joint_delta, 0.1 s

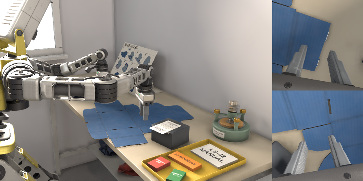R joints 87 31 -87 70 -90 88 -134, 552 -176 75, 1 6 -100, 11 99 6, 40. L joints 57 37 -40 88 62 -114 29, 495 254 72, -2 -4 -100, 8 100 -4, 40. Torso joints 338. Base. Camera -1 -1356 612, 38 87 -31, 92 -40 0

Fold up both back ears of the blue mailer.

R484497497455495483463500 L560422445379477547475500 T499 B500500500
